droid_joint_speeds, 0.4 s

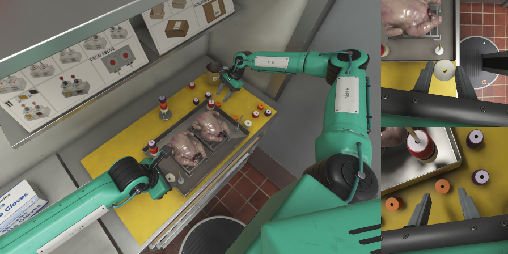R joints 95 71 -118 83 -58 60 -81, 577 -494 76, 8 42 -91, 98 -19 0, 47. L joints 97 33 -98 127 -85 58 -7, 401 -6 210, -7 -42 -90, -98 17 0, 37. Torso joints 745. Base. Camera 212 73 856, 38 -36 -86, -69 -72 0

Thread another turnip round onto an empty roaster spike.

[0.00, 0.00, 0.00, 0.00, 0.00, 0.00, 0.00, 0.57, -0.03, -0.25, 0.01, -0.15, -0.06, -0.01, 0.12, 0.69, 0.000, 0.000, 0.000, 0.000]
